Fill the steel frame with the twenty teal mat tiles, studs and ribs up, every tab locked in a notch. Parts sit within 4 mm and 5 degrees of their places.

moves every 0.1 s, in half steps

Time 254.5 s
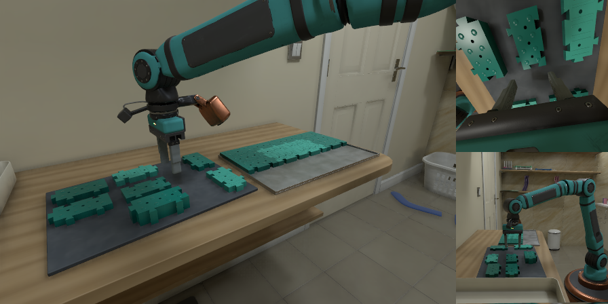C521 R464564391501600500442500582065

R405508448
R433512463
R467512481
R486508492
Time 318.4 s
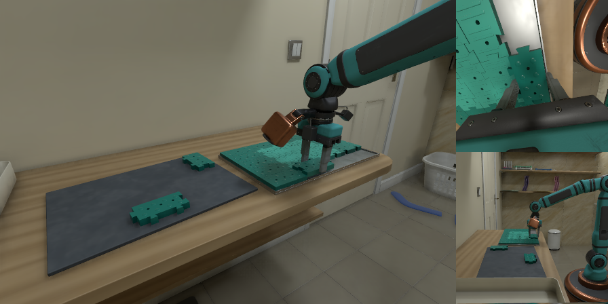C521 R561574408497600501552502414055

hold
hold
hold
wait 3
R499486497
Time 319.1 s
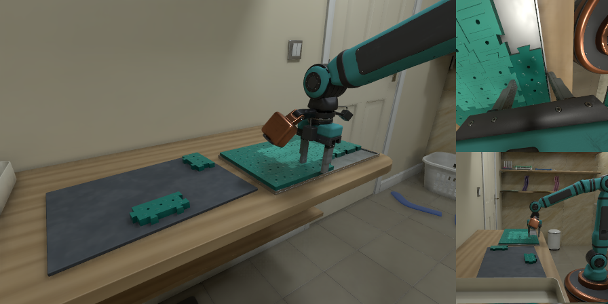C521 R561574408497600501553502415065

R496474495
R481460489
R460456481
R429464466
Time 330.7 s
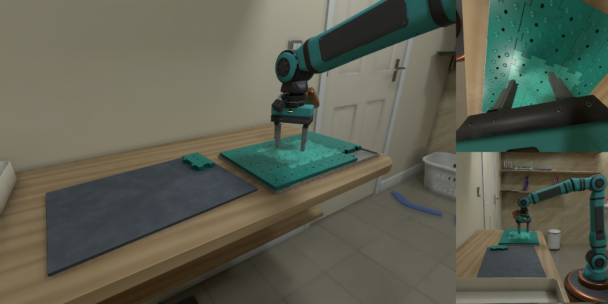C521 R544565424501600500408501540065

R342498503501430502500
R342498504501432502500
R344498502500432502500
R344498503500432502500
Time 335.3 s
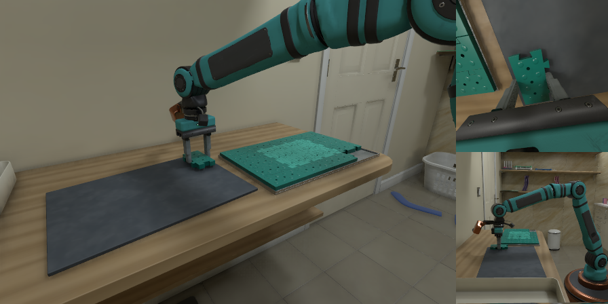C521 R477574426500600500418500442055

R545454502499516502500
R580462507500528500500
R612476508500538500500
R637488510500546500500
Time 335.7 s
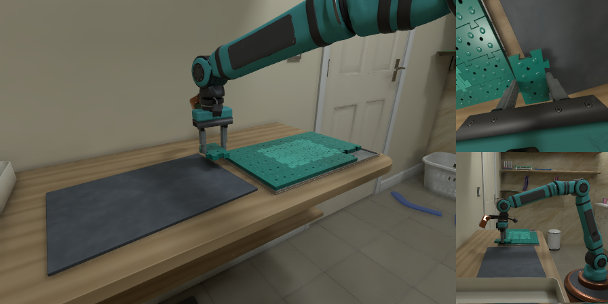C521 R489567427500600500410500456055

R647494510500552500500
R651496511501554498500
R651496512501554498500
R651496511500552498500
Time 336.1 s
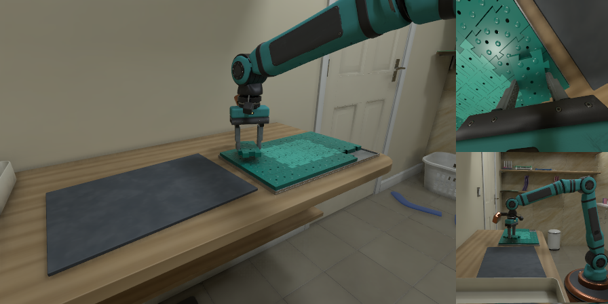C521 R516567429499600500401499488055

R652498512500552498500
R652498511500554498500
R653498511500554498500
R653496511500554498500
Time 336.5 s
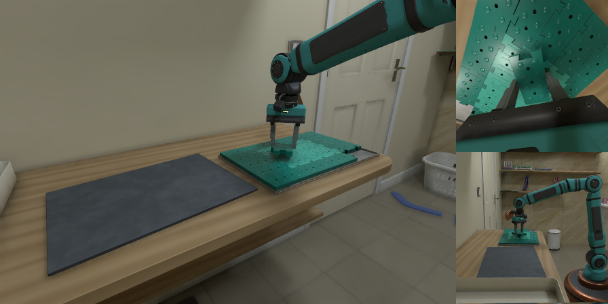C521 R547567432499600500404499527055

R652496511501552496500
R650496511501554496500
R652498511501554497500
R650498512499554498500
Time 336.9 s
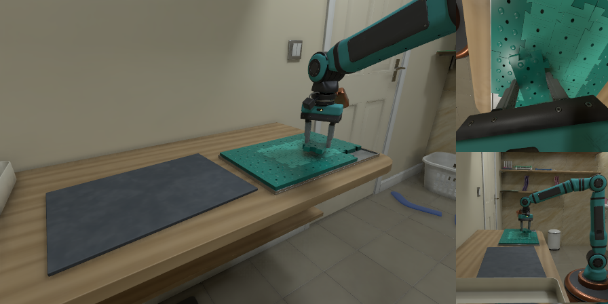C521 R575567434499600500418499558055

R651498513499552498500
R645498512500550497500
R635502509500548497500
R606506506500538497500
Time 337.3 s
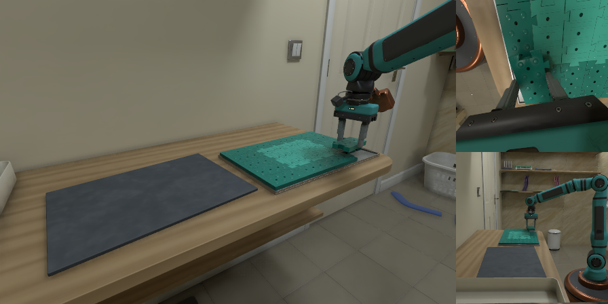C521 R601567436499600500441500581055

R576508504500526497500
R542508503502514497500
R518508502501506498500
hold
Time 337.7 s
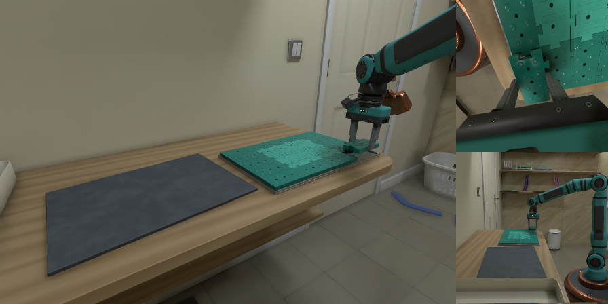C521 R608569437500600500448500586055

hold
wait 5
R498498496
hold
hold
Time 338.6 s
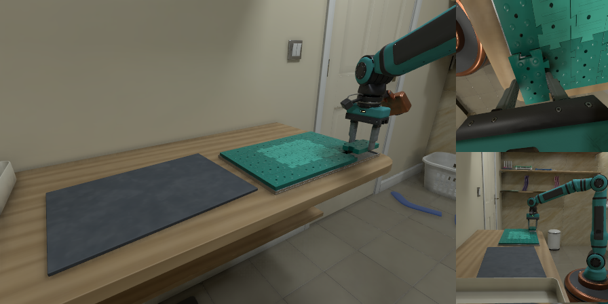C521 R608570437500600500448500586055

hold
R499496497
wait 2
R499500497
R501504498
R501508498
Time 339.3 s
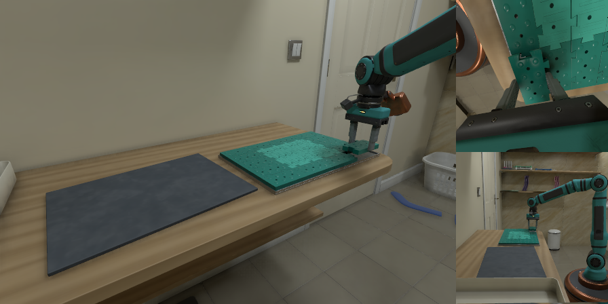C521 R608570437500600500448500585055

R501510498
R501510498
R501510498
R498510499
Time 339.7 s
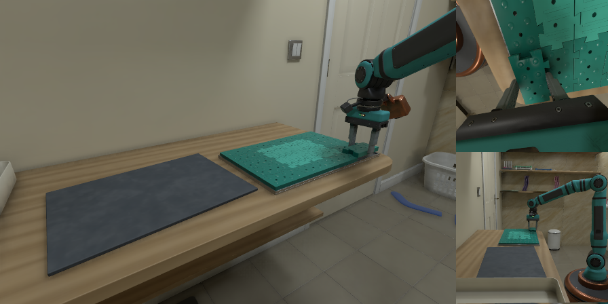C521 R608573437500600500448500585055

R498508499
hold
hold
hold
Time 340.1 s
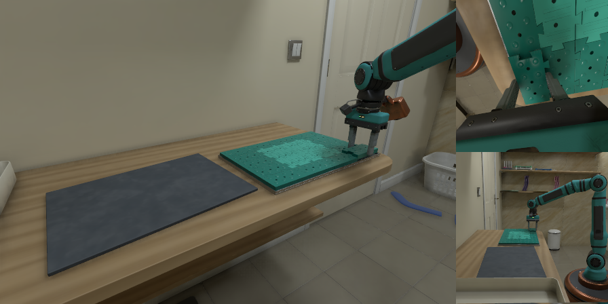C521 R608574437500600500448500585055

R499498497500498500510
hold
hold
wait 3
R501494498
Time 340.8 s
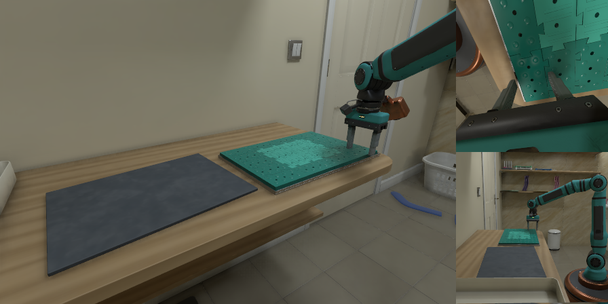C521 R608574437500600500447500585065

R499490497
R499478497
R496464500
R483446501
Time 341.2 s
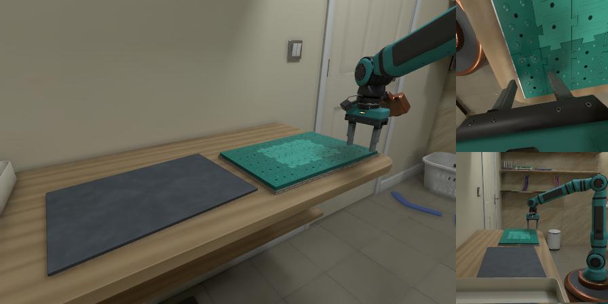C521 R607570437500600500447500585065

R466430505
R439418511
R412412516
R388410522
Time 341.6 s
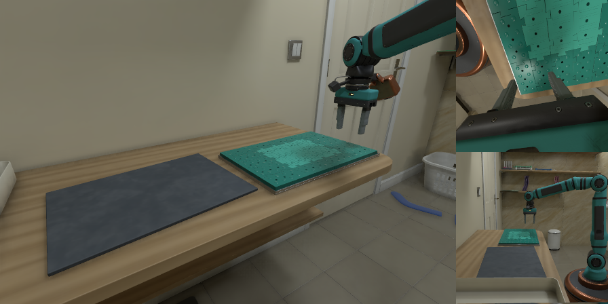C521 R598557439500600500447500585065

R374408525
R364410529
R363410528
R367414526
